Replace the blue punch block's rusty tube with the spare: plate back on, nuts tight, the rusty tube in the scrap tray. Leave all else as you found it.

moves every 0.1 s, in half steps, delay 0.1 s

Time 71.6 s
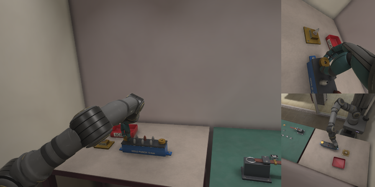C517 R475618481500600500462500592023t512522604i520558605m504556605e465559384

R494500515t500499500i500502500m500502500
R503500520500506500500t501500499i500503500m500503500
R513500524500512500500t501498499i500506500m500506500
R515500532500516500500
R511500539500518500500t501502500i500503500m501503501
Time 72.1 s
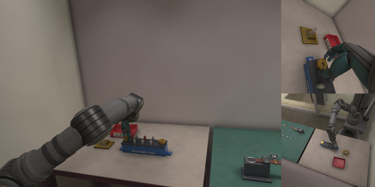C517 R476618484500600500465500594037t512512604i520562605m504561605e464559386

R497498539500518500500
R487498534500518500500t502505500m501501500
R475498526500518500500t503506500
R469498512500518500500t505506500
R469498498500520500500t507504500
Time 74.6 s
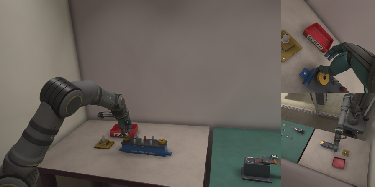C517 R473617489500600500529500596029t516522604i520564605m506564605e445541394

R521502463500518500500t497490501
R521502475t495492500
Rt492496500
R507502495498502500500t493499500
Rt495501500
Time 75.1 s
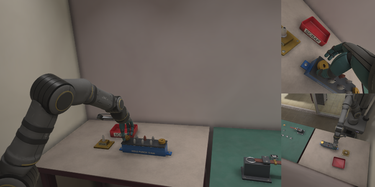C517 R475617483500600500538500593042t514510605i520564605m506564605e441538391

Rt499504500
Rt501504500
R510500501t502504500
R522500501t502504500
R530500510t501505499
R531500520t500506499
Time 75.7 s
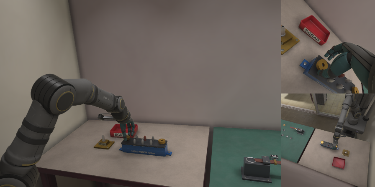C517 R476617483500600500538501592040t513511605i520564605m506564605e442538392

R521500531t500507499
R509498537
R495498535t503506500
R484498530t504505500e502508518
R474500520t504502500
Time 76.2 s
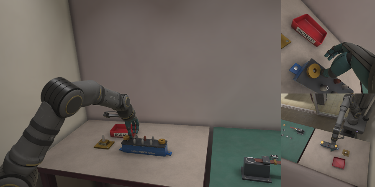C517 R481617488500600500538501592034t511517604i520564605m506564605e446542395

R469500508t503499500
R469500494t502497501
R471500482t501496501
R480500472t500495501
R491500465t498493501
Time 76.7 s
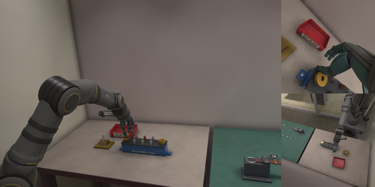C517 R475617490500600500538500592030t516521604i520564605m506564605e443540396

R505500465t496492501
R520500467t494493500
R529500480t494497500
R535500491t494500499
R533500507t497502499
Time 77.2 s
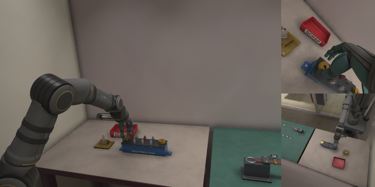C517 R475617484500600500538500592041t515511605i520564605m506564605e441538392

R531500518t498503499
R520500529t500504500
R511500533t501504500
R497498535t502503500
R484498530t503502500
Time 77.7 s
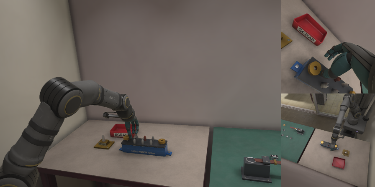C517 R481617486500600500538501592038t509513604i520564605m506564605e446541394

R474498520t504501501
R469500508
R469500492t503498501
R471500480t503495501
R479502469t501493501
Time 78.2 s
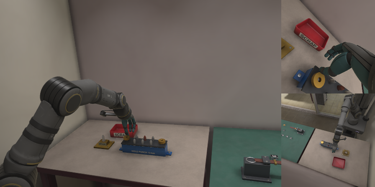C517 R477616491500600500538500592032t512520604i520564605m506564605e444541397

R491502463t499492500
R507502463t496492500
R516500468500502500500t495495500
R514500472500514500500t494498500
R505500477500530500500t496500500i500498500m500498501
